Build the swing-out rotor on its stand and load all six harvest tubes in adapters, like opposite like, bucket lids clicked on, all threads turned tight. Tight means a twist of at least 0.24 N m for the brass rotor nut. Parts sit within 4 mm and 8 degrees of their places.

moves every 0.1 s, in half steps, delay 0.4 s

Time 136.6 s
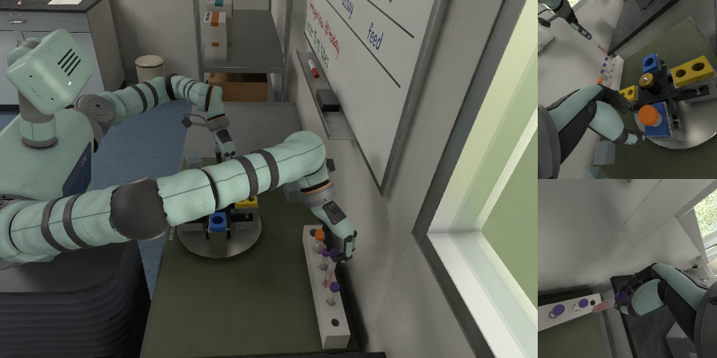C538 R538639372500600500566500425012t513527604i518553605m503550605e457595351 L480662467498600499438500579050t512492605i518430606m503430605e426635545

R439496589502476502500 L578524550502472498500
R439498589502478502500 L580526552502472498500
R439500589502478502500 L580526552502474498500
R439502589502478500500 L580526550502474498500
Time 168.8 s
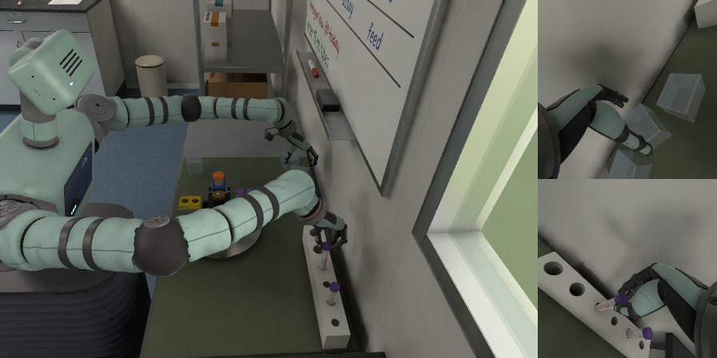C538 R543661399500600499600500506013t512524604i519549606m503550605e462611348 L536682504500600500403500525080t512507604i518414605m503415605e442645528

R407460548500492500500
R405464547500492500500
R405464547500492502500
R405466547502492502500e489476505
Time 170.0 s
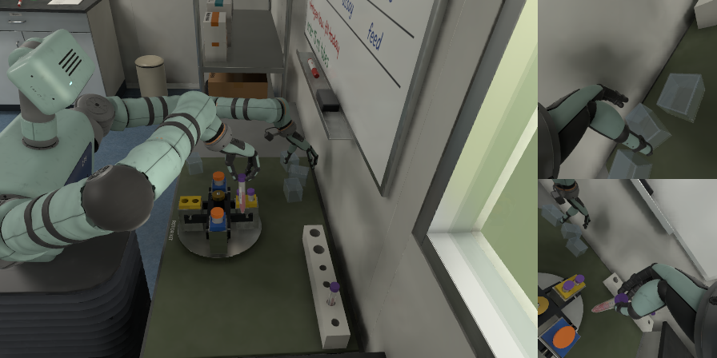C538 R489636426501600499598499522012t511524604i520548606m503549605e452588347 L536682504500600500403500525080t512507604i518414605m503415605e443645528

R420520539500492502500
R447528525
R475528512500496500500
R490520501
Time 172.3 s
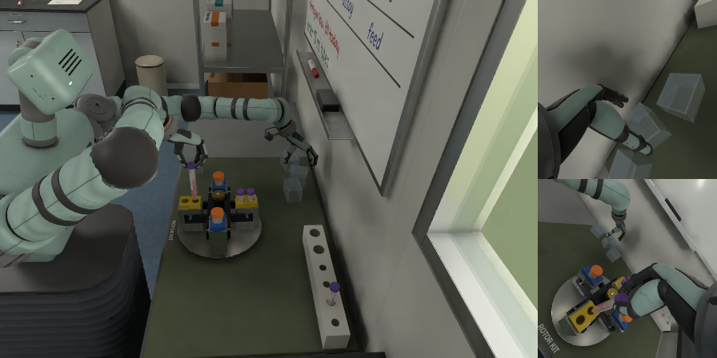C538 R459641443500600500595500531012t514524604i519549606m503549605e451582363 L536682504500600500403500525080t512507604i518414605m503415605e443645528

R496512498
R498518498t508517495i494485493m501497498
R498532498t506518495i500486495
R498546498t502519494m501497499
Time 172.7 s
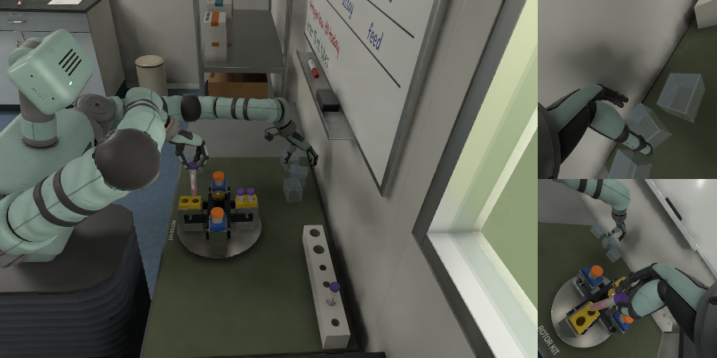C538 R460642443500600501595500531009t510525604i525546605m503548605e452583363 L536682504500600500403500525080t512507604i518414605m503415605e443645528

R498552498i499485494
R496554498
R496552498t500519494i500484493
R498548498
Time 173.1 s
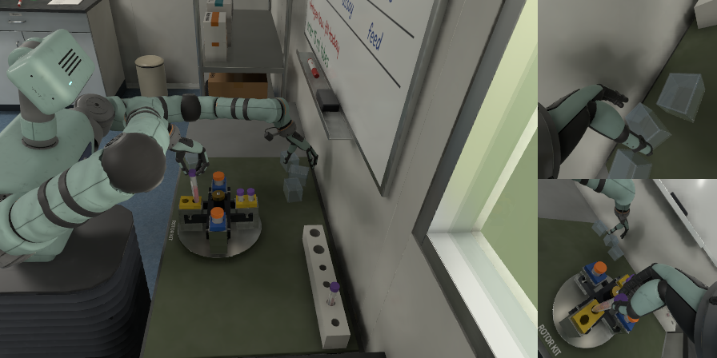C538 R460648443500600500595500531013t516523605i517549606m504548604e453585364 L536682504500600500403500525080t512507604i518414605m503415605e443645528

R498532498
R498514498t501521493i498484493m500496498
R498502498
hold
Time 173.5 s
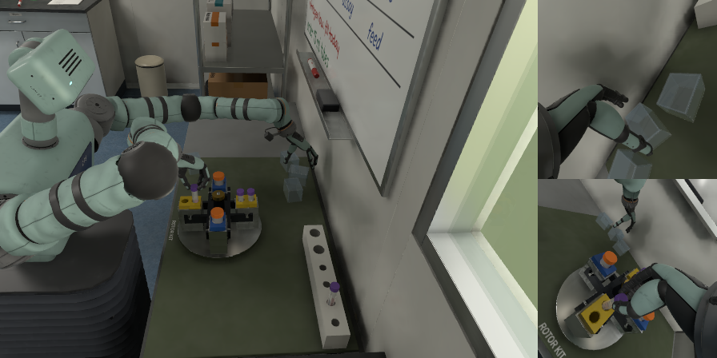C538 R460661443500600500595500531013t515524605i518549606m504549605e457591367 L536682504500600500403500525080t512507604i518414605m503415605e443645528

hold
Rt501511497i501492497m500498499
R498496498t499500500i501500500m501500500
Rt500499500i500501500m500501500
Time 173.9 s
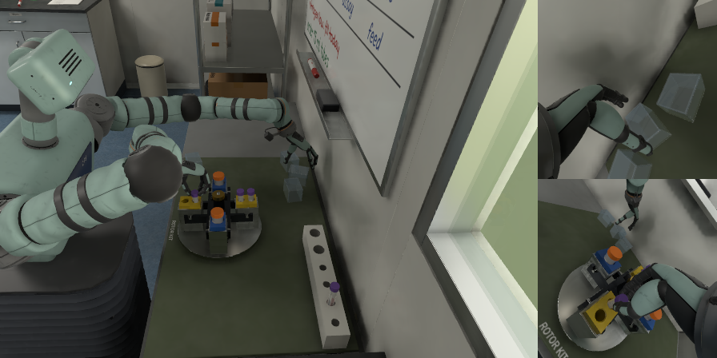C538 R460664443500600501595500531013t514523605i515549605m504549605e458594368 L536682504500600500403500525080t512507604i518414605m503415605e443645528

R498492498t500499500i499501500m500502500
R498476496t500499500i499502500m500502500
R505462490t500498500i500502500m500503500
R533466469500504500500t500492499i501511499m500509500
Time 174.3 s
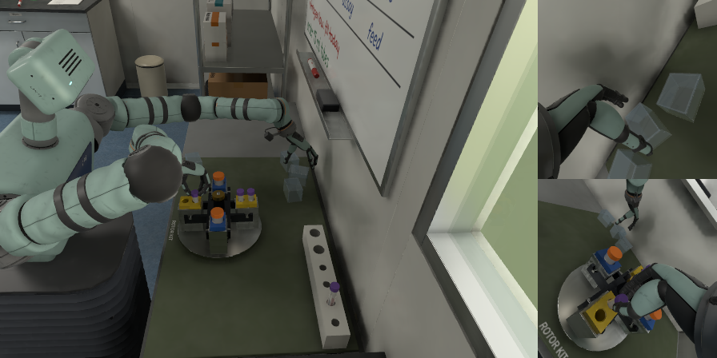C538 R460664443500600501595500531015t513522605i516550606m504550605e458593368 L536682504500600500403500525080t512507604i518414605m503415605e443645528

R559478447500506500500t500493500i501512499m500510500e500510432
R574488435500506500500t500497500i501508500e502520420
R583494429500508500500i501503500
R583496429500508500500t500502500i501500500
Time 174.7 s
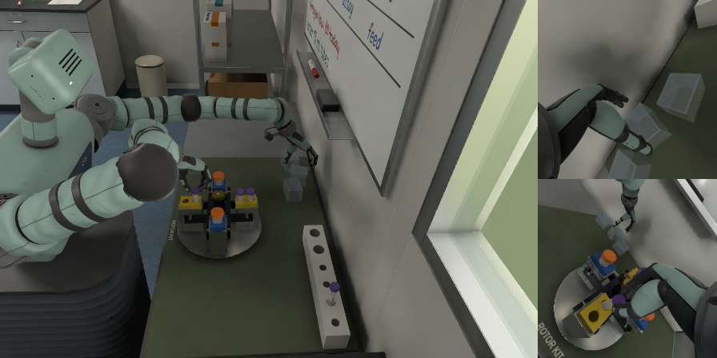C538 R461659441500600500595500531020t513520605i516553606m504553605e457591366 L536682504500600500403500525080t512507604i518414605m503415605e443645528

R579500431498508498500
R581500431498508498500
R581502429500508498500
R581504429500508498500
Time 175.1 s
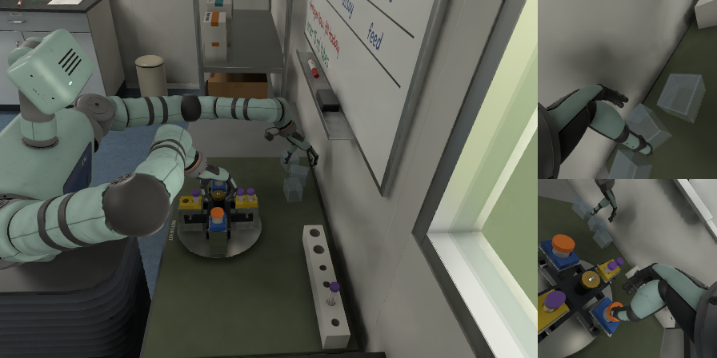C538 R479657427499600501597501526034t513515605i517563605m504562605e456594350 L536682504500600500403500525080t512507604i518414605m503415605e443645528

R581504429500508498500
R581504431500506500500
R581504431500506500500
R581506431498508498500
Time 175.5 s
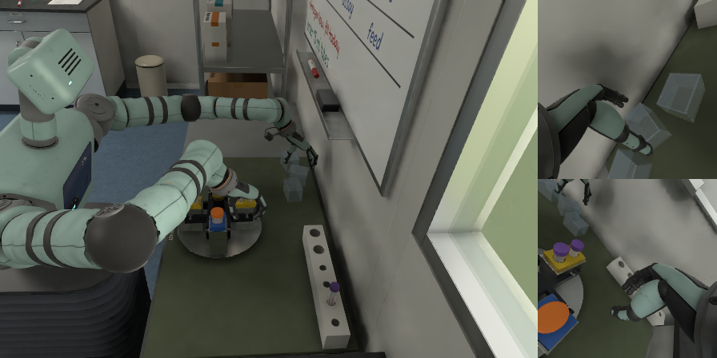C538 R497658412500600500598500520033t513516605i517562605m504562605e454598338 L536682504500600500403500525080t512507604i518414605m503415605e442645528

R581508431498508498500
R581508431500508498500
R579506433500508498500
R576508435500508498500
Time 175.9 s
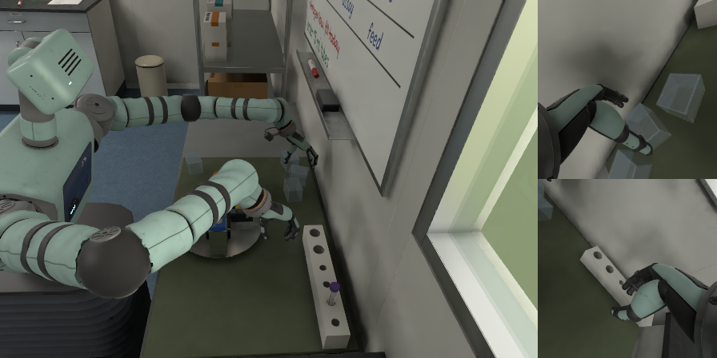C538 R516660397499600500599501515033t513516605i517562605m504562605e453602331 L536682504500600500403500525080t512507604i518414605m503415605e442645528

R570508442500506498500
R550506459498504498500
R531506475498504498500
R515502487
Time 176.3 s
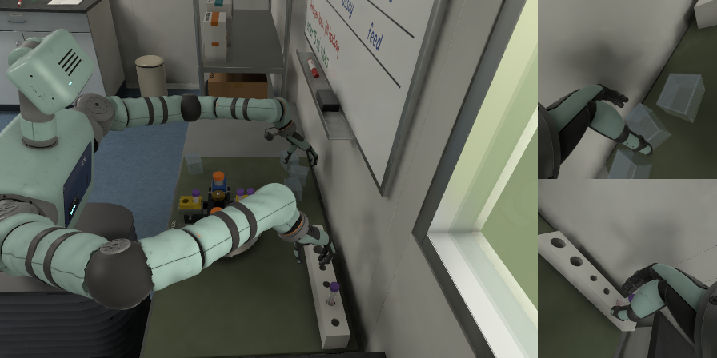C538 R534662382499600500600501509033t513516605i517562605m504562605e454607330 L536682504500600500403500525080t512507604i518414605m503415605e442645528

R504498496
hold
hold
hold
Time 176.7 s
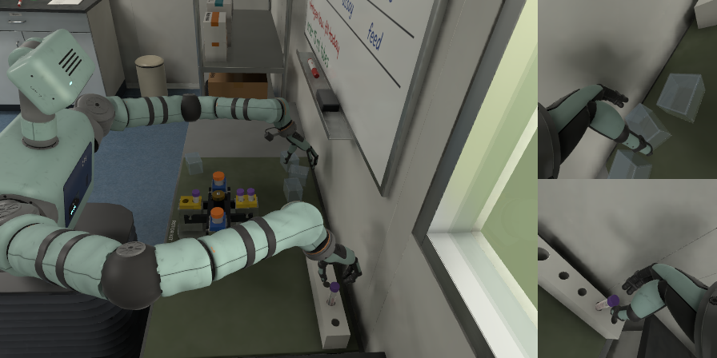C538 R544664374499600500600501506033t513516605i517562605m504562605e457612333 L536682504500600500403500525080t512507604i518414605m503415605e442645528

hold
hold
R496496502
hold
R496498502
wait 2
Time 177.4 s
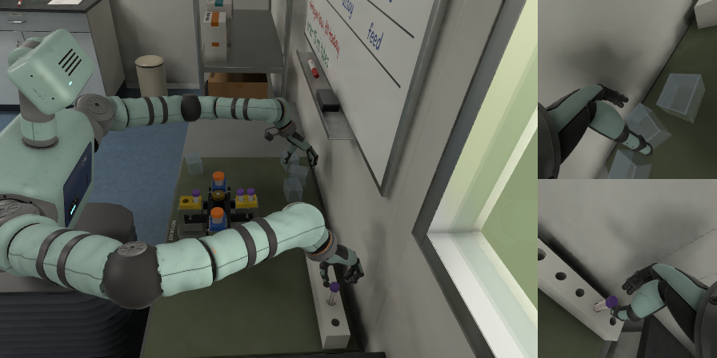C538 R545664374500600499600500506033t513516605i517562605m504562605e457612334 L536682504500600500403500525080t512507604i518414605m503415605e442645528

R498514498t499505500i500495500m500495500 L498516500t500495500i500503500m500505500
R498530498 L498534500i500503500
R498530500502500500500t500505500i500495500m500495500 L498534500t500495500i500502500m500505500
R496518500t500505500i500495500m500495500 L498522500500502498500t500496500i500499499m500505500
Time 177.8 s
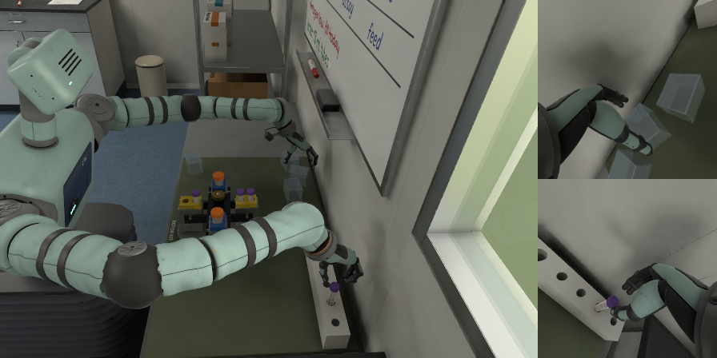C538 R545664374500600499600500506033t513516605i517562605m504562605e457612334 L536682504500600500403500525080t512507604i518414605m503415605e442645528

R496508500t500504500i500495500m500495500 L496510500t500495500m500505500
Rt500504500i500495500m500495500 Li500493498m500505500
Rt500505500i500495500m499494500 Lt500501500m500505500
Rt500500499i500501500m499494500 Lt500496501i500497500m500501500
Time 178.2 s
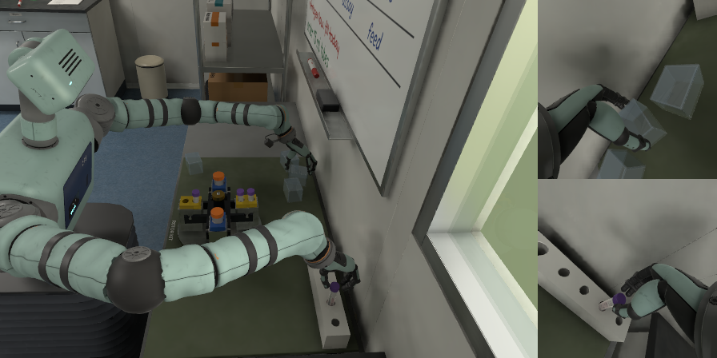C538 R545670374500600500600500506023t513522605i517557605m504557605e458615334 L536688504500600500403500525068t513501605i518420607m503420605e442648527

Rt500506498i500496499m500498499 Lt501484500i500506501m500504499
Rt501517494i500490496m501497497 Lt501472498i500514502m500507499
Rt502521493i500487495m501496497 Lt501471497i500515502m501510499
Rm500494497 Lt501473496i500513501m501514498
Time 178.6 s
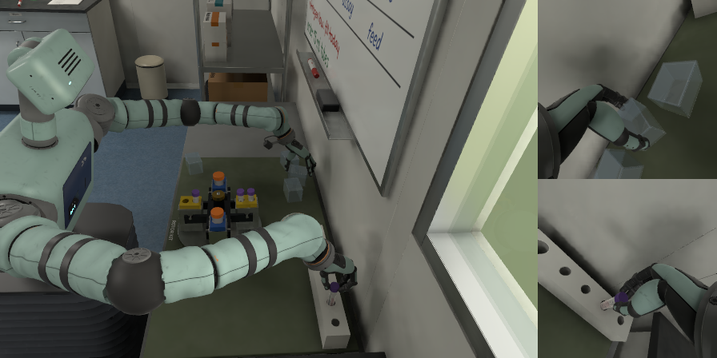C538 R545671374500600500600500506016t513524605i517553606m503551606e458616334 L536689504501600500403501526067t513500604i518417606m503425605e442649527

Lm501515498
Li499513501
Rt502519493i498487495 Li499512501
Rt503520493
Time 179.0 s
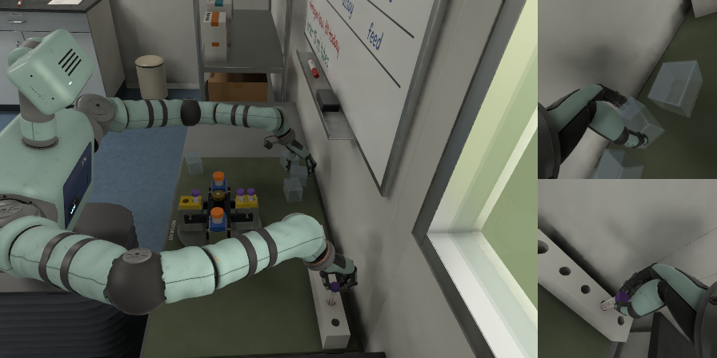C538 R545671374500600500600500506013t512526604i518552605m504551605e458616334 L536689504501600500403501526060t513495605i518421607m503423605e442649527

hold
Rt503521492i500486495m501493497
hold
Rt503522492i499485495
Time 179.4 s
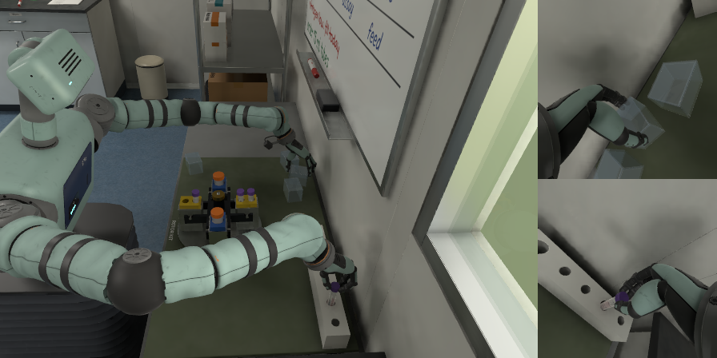C538 R545671374500600500600500506013t512526604i518552605m503551605e458616334 L536689504501600500403501526060t513495605i518422607m504423605e442649527

hold
Rt503522491i498484494 L496498500
Rt503523491
hold
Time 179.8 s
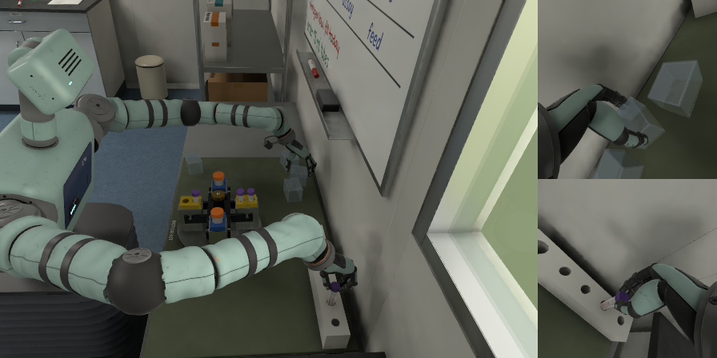C538 R545671374500600500600500506012t513527604i519552605m503551605e458616334 L536689504501600500403501526060t513495605i518422607m504423605e442649527

Rt503524490i500483493m501492496 L498498500
hold
R496482500t503525489i500482492 Lt500473496i500512501
R496456500
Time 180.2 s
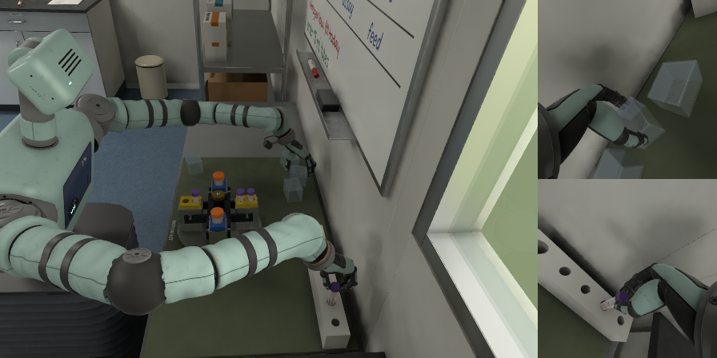C538 R545671374500600500600500506012t513527604i517553605m503551605e458616334 L536689504501600500403501526060t513495605i518422607m504423605e442649528

R492432503
R485416509500496500500
R466418523500486500500
R440434543500476500500
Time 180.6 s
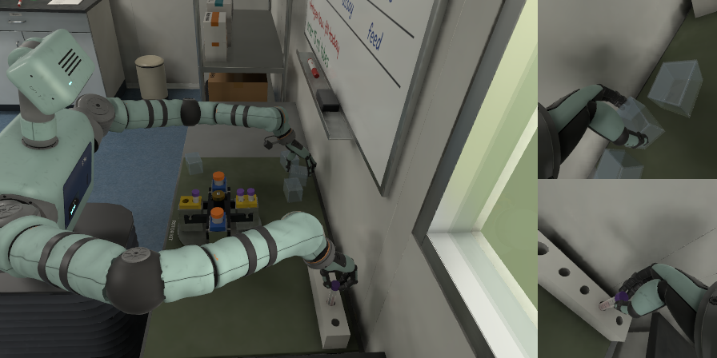C538 R545669374500600500600500506012t513527604i520551605m504551605e458615333 L536689504501600500403501526060t513495605i518422607m504423605e442649527

R423450555500470500500
R416456560500468500500
R414458562500466502500t506525490m500491496
R414460562500466502500
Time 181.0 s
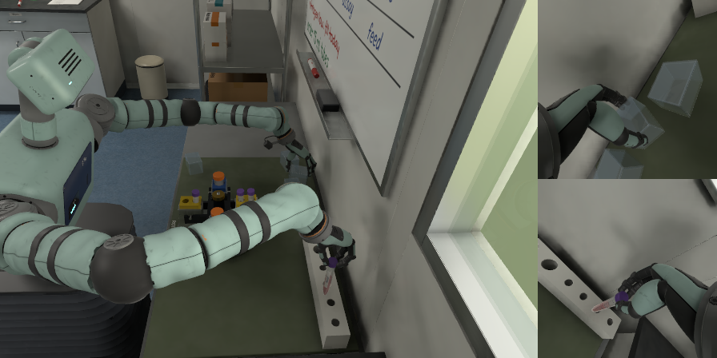C538 R540652378500600500599500513011t511527604i521551605m504551605e455607332 L536689504501600500403501526060t513495605i518422607m504423605e442649527

R414462562500466502500
R414464562502468502500
R414466562502468502500
R414466562500466502500
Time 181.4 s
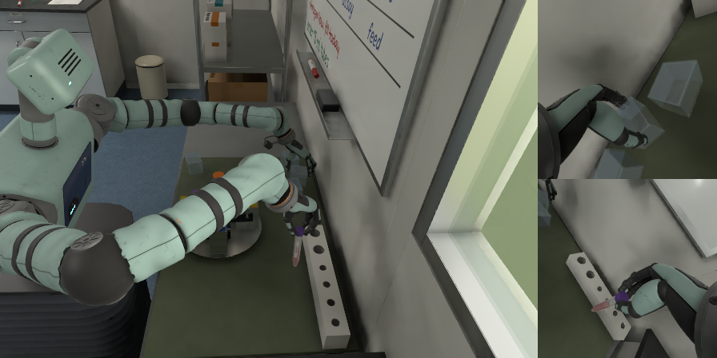C538 R522643391501600500593499537011t512527604i521551605m504551605e450601327 L536689504501600500403501526060t513495605i518422607m504423605e442649527

R412468564500466502500
R411470566502468502500
R412474564502466502500
R412478564500466502500
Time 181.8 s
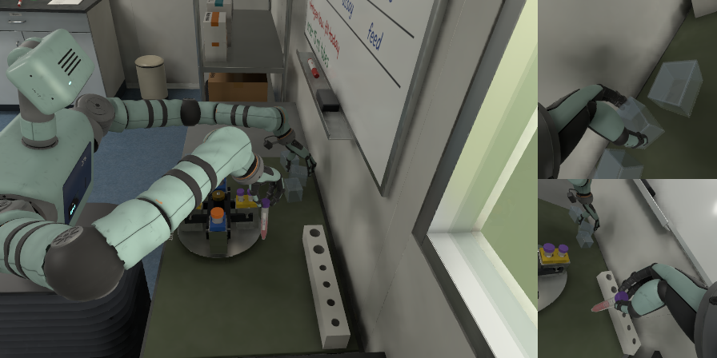C538 R503636404501600500581499558011t513527604i521550605m504551605e447597326 L536689504501600500403501526060t513495605i518422607m504423605e442649527

R411482566500468502500
R409486568502466500500
R409494566502466500500t505524489i496483492m500490495e514490540
R412504564502468502500e516490548
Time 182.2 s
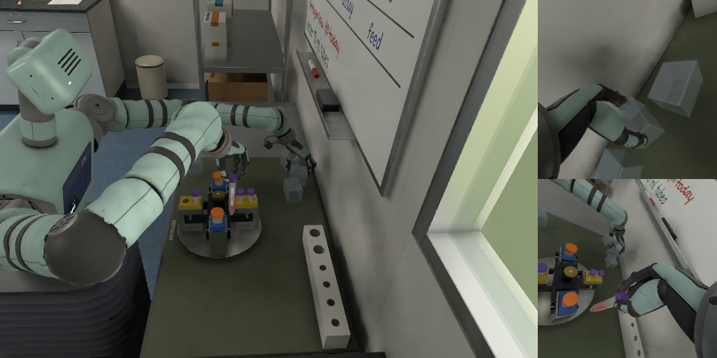C538 R484630418500600500564500577011t514527604i521550604m504552605e447593329 L536689504501600500403501526060t513495605i518422607m504423605e442649527

R418522561502468502500
R429542552502468502500t503524489i493483492
R448550535500474502500
R472544517500482502500t502523490m501489495
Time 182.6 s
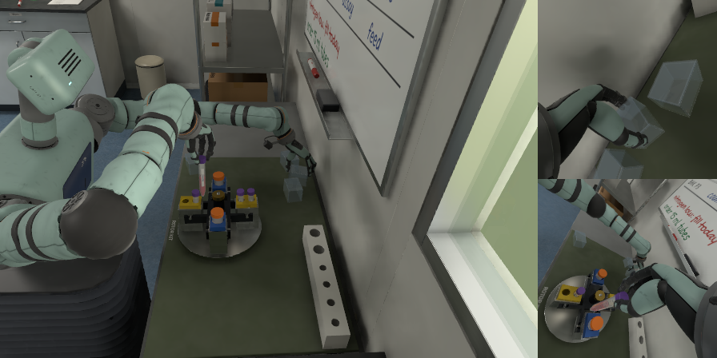C538 R465628432500600500543500590010t515528604i523549604m503551605e449590336 L536689504501600500403501526060t513495605i518422607m504423605e442649527

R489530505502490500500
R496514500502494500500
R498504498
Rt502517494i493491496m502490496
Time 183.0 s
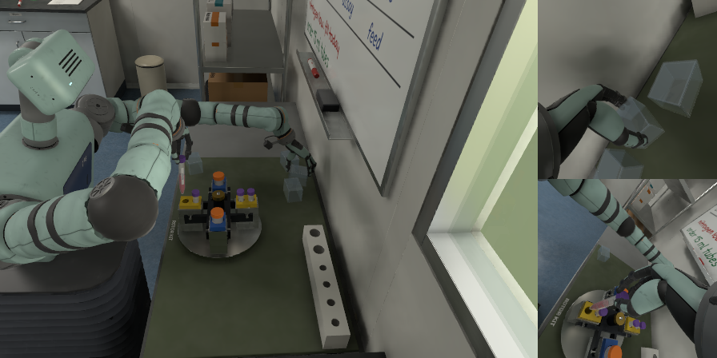C538 R452637442500600500524501597008t515529604i524547603m503552605e454591345 L536689504501600500403501526060t513495605i518422607m504423605e442649527

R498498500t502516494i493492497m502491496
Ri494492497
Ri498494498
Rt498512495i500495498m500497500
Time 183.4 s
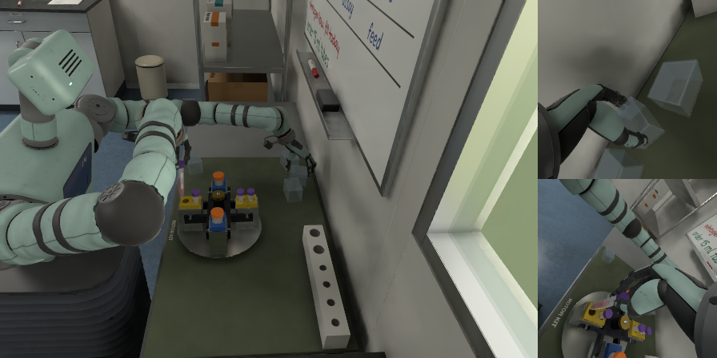C538 R451641442499600500520500598008t515528604i524546603m502552605e455594346 L536689504501600500403501526060t513495605i518422607m504423605e442649527

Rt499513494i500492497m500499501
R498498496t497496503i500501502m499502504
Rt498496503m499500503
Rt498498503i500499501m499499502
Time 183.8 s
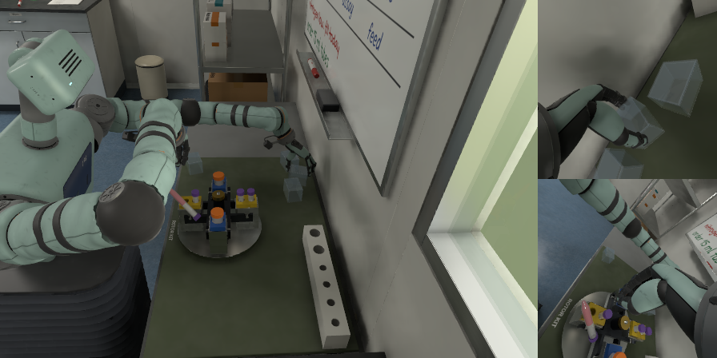C538 R451641442499600500520500598000t516536602i517544603m504543601e456594346 L536689504501600500403501526060t513495605i518422607m504423605e442649528

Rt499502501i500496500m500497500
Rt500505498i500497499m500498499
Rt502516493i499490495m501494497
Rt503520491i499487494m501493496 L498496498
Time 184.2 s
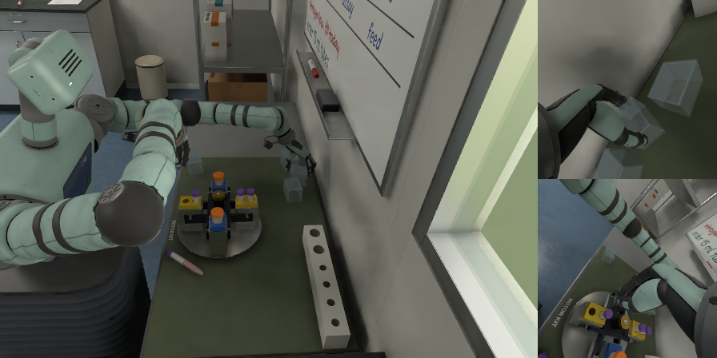C538 R451641442499600500520500598000t513534604i517546605m503544605e455594346 L536689504501600500403501526060t513495605i518422607m504423605e442649527

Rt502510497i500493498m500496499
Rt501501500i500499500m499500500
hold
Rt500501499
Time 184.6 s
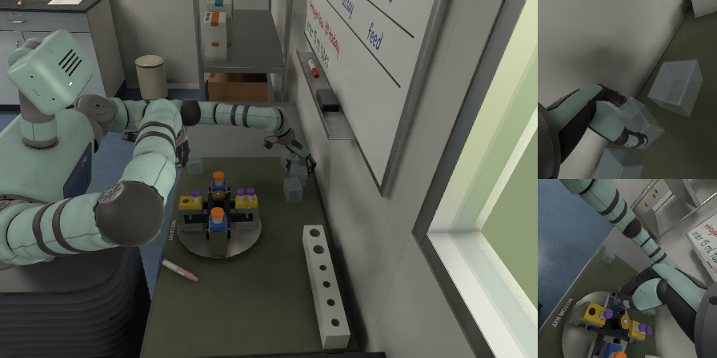C538 R452641442499600500520500598000t512537603i517543604m504541604e455594346 L536689504501600500403501526060t513495605i518422607m504423605e442649527

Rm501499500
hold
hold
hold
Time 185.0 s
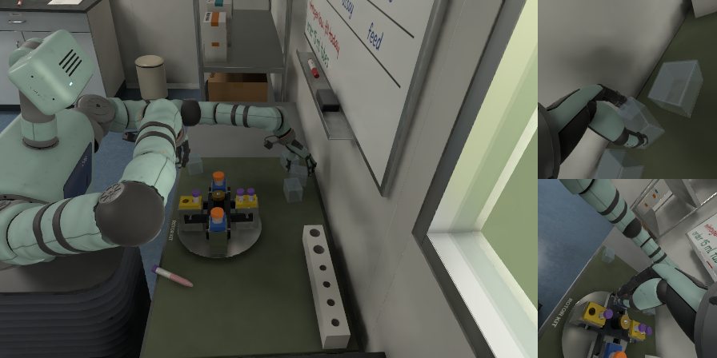C538 R452641442499600500520500598000t512536604i518544605m503541605e455594346 L536689504501600500403501526060t513495605i518422607m504423605e442649527

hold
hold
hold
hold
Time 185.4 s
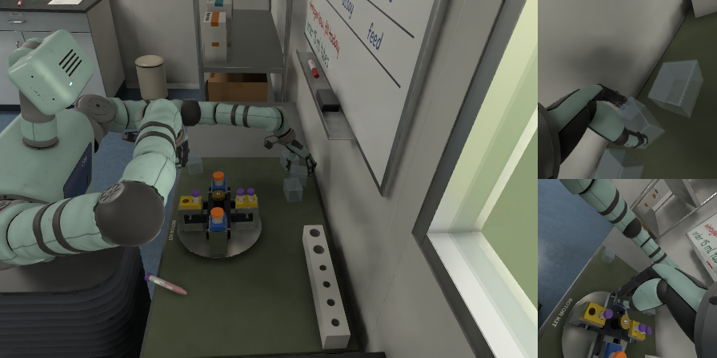C538 R452641442499600500520500598000t512536604i518544605m504541605e455594346 L536689504501600500403501526060t513495605i518422607m504423605e442649527

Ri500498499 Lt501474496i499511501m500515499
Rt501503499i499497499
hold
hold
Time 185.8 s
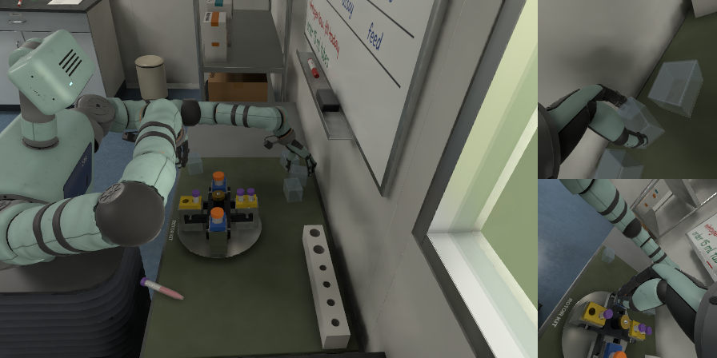C538 R452641442499600500520500598000t512536604i518544605m504541605e455594346 L536689504501600500403501526060t513495605i518422607m504423605e442649527

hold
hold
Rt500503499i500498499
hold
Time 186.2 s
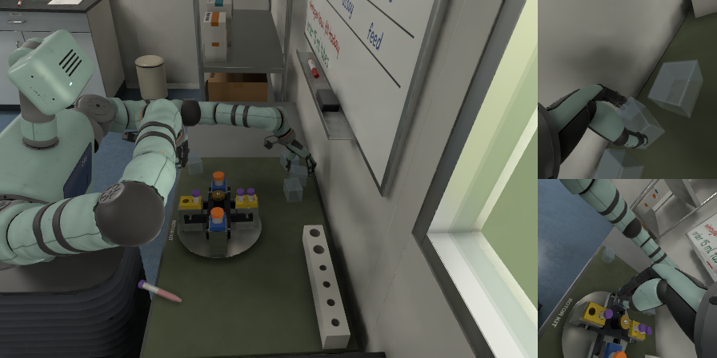C538 R452641442499600500520500598000t513536604i517544605m504541605e455594346 L536689504501600500403501526060t513495605i517422607m503423605e442649527

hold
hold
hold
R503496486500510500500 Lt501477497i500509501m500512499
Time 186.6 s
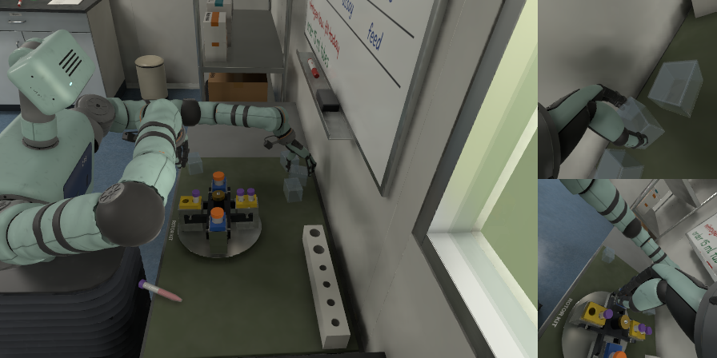C538 R452641442499600500520500598000t512536604i517544605m504541605e455594346 L536689504501600500403501526060t513495605i517422607m503423605e442649527

R511494471500520500500t500497501i501504501m499505501 Lt500490500i500504501m500505500
R514496459500526500500t500482502i501518502m499520502 Lt500501500i500499500m500499500
R519500452500532500500t500470501i501529501m500528501 Lt500501500m500499500
R521502448500536500500t500472500i499526499m500527499 Lt500501500i500499500m500498500
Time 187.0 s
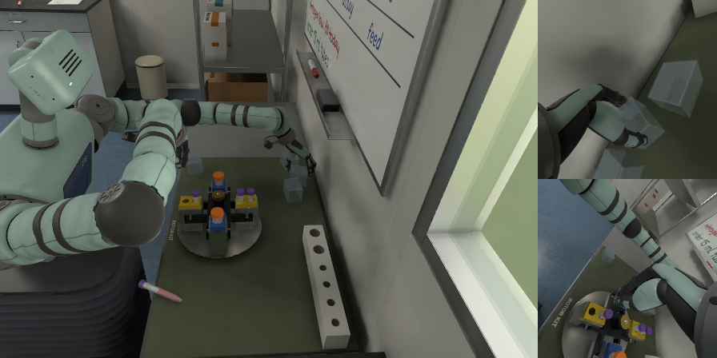C538 R452641442499600500521500598000t512536604i518544605m504541605e455594346 L536689504501600500403501526060t513495605i517422607m503423605e442649527

R521502446500538500500m500517498 L496494500t500501500i500498500m500498500
R521502448498538500500 Lt500503500i500498500m500496500
R521504448498538500500 L498492498t500503500m500497500
R523504448498536500500 L498476498
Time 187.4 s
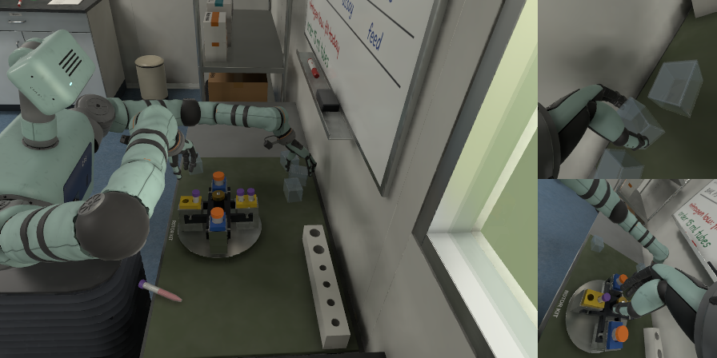C538 R456641433499600501542500591036t512515606i519565607m503563607e452593338 L536689504501600500403501526064t513498604i518420607m503422605e442649527

R523504448498536500500 L495458493500500498500t500504500i500497499
R521504448500538498500 L487444469499502492500i500497499
R519504448500538498500 L480438440499506486500t500502500
R521504448498538500500 L475436421498506482500
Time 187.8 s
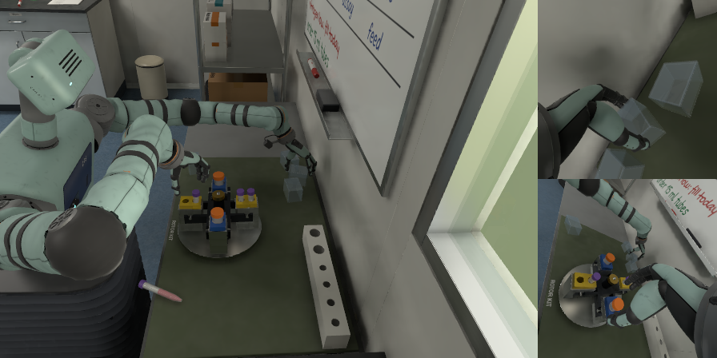C538 R461642421499600501566500575059t512503605i517575605m503575605e447592330 L536688504500600500403500526070t513501604i518418606m503418605e442649528

R521504448498536500500 L474436415498506480500i500501500
R523506448500536500500 L474440413498508480500i500503500
R523506448500538500500 L474440413498508480500
R521504448498538500500 L472440413498508480500
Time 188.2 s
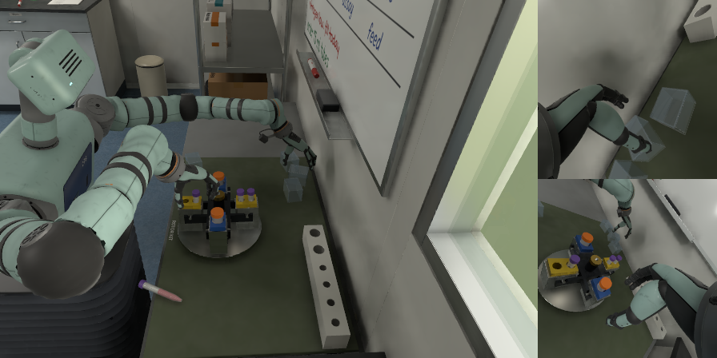C538 R467644410500600501585500553060t512503605i517575605m503575605e442592323 L534677495508600500404508528075t512504604i518415605m503418605e441645530

R521504448498536500500 L472440411498508482500
R521504448498536500500 L472442411498508482500
R521504448498538498500 L472442413498506480500
R521506450498538498500 L472442413498506480500
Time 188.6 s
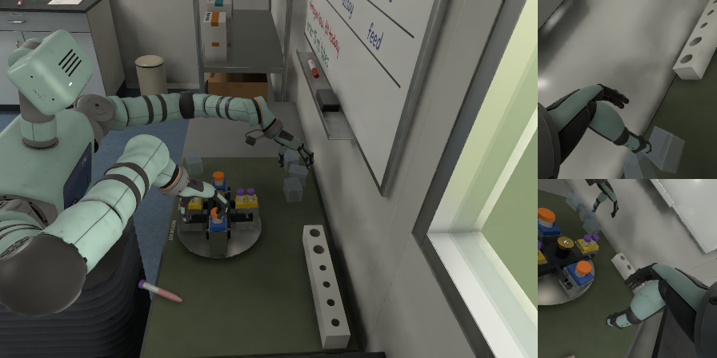C538 R472645398499600501596500527060t512503605i517575605m503575605e438593318 L529664476524597498409523533073t512504604i518418606m503418605e441644531

R521506450500538500500 L474444413498508480500
R523506450500538500500e493498493 L474444413498508480500
R523506450498536500500 L472442411498508480500
R521504450498536500500 L472442413498508480500
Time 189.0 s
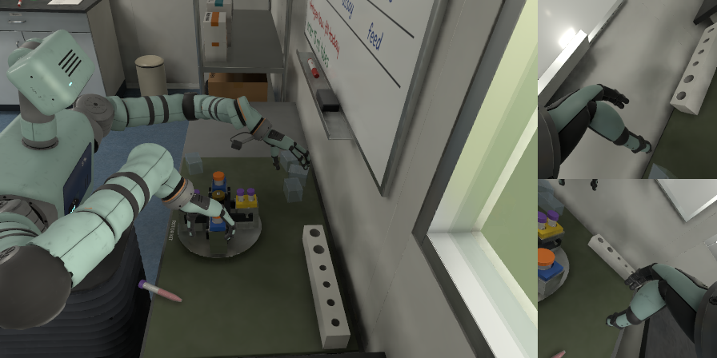C538 R477647387500600501600500499060t512503605i517575605m503575605e435594315 L524651456538592495415537537073t512504604i518418605m503418605e445642526

R521506450498538500500 L472444413496506480500
R521506450498538498500 L472444413496506480500
R521506450500536498500 L472446413498508480500
R521506450500536500500 L474448417498508480500e518478437
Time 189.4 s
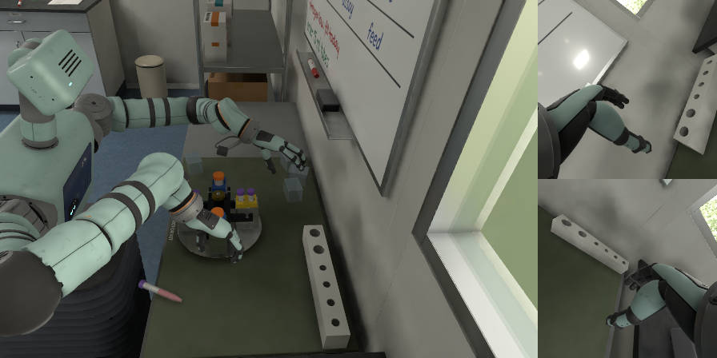C538 R483649375500600501596501471060t512503605i517575605m503575605e433594313 L519639437551585492424550541073t512504604i518418605m503418605e451640516

R521508450498538500500 L477452426498506482500
R520506454498536500500 L481464444499504486500
R518506459498532500500 L485478464499504490500
R513504471498524498500 L492488483
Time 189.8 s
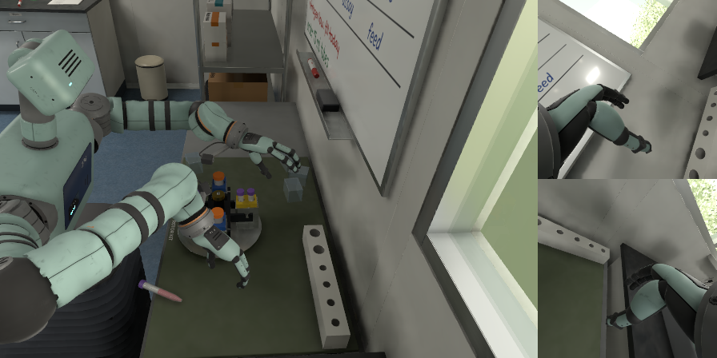C538 R489651362500600501581501442060t512503605i517575605m503575605e432595311 L513625415565575487436563544073t512504604i518418605m503418605e458636499

R508504483498516498500 L495492493
R503500492500508500500
R500498498
hold
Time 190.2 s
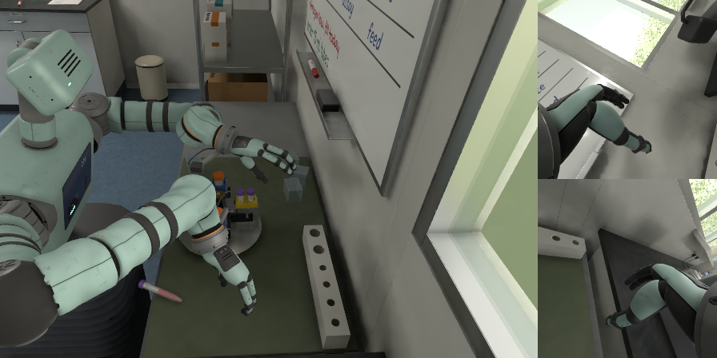C538 R493653354500600500566500425060t512503605i517575605m503575605e433596312 L511620405570570485442567546073t512504604i518418605m503418605e459634492

hold
hold
hold
L498498504
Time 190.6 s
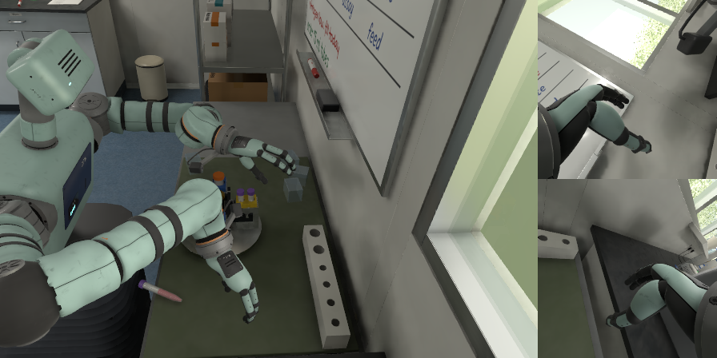C538 R494654352500600500562500422060t512503605i517575605m503575605e433596312 L511620405570570484442568545073t512504604i518418605m503418605e459634491

R495494506 L497498506
hold
R498496504 L498496504
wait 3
B493500500
